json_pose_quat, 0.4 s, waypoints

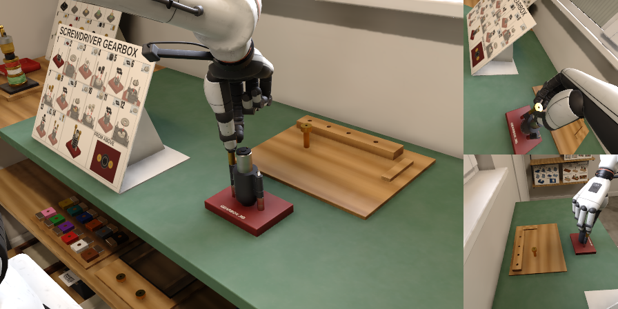R 526 -23 148, 0 2 -100, 74 67 1, 14, tips 21 49 177, 34 86 178, 8 83 177, -14 57 89, -30 57 80. Base. Camera -20 -633 566, 58 65 -49, 71 -70 -8
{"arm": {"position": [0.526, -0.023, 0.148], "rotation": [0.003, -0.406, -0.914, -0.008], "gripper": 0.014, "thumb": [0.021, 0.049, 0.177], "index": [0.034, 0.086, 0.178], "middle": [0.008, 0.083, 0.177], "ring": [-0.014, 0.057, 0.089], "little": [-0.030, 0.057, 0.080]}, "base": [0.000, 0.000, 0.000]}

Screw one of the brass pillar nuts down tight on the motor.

{"arm": {"position": [0.526, -0.022, 0.149], "rotation": [0.004, -0.565, -0.825, -0.005], "gripper": 0.000, "thumb": [0.024, 0.075, 0.168], "index": [0.031, 0.072, 0.174], "middle": [0.008, 0.073, 0.172], "ring": [-0.014, 0.058, 0.082], "little": [-0.030, 0.058, 0.074]}}
